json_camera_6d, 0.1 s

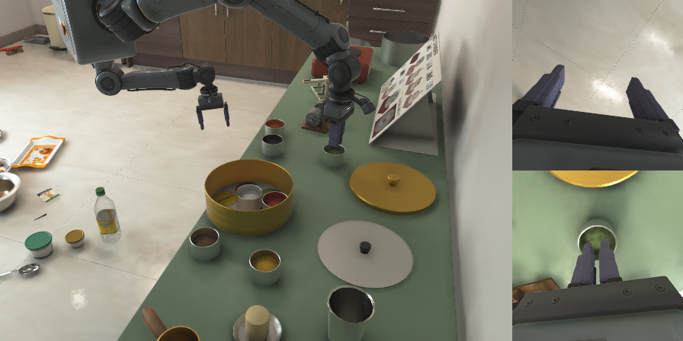R 225 -85 1203, 0 83 56, -57 46 -68, 12. L -167 -187 1726, 12 88 46, -99 13 2, 94. Base. Camera 1352, 0 -83 -56
{"right": {"position": [0.225, -0.085, 1.203], "rotation": [0.819, 0.324, -0.473, -0.573, 0.461, -0.677], "gripper": 0.012}, "left": {"position": [-0.167, -0.187, 1.726], "rotation": [0.046, 0.461, -0.886, -0.992, 0.129, 0.015], "gripper": 0.094}, "base": [0.000, 0.000, 0.000]}

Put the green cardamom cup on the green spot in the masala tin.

{"right": {"position": [0.225, -0.071, 1.213], "rotation": [0.819, 0.323, -0.474, -0.573, 0.461, -0.677], "gripper": 0.012}, "left": {"position": [-0.167, -0.187, 1.726], "rotation": [0.046, 0.461, -0.886, -0.992, 0.129, 0.015], "gripper": 0.094}, "base": [0.000, 0.000, 0.000]}
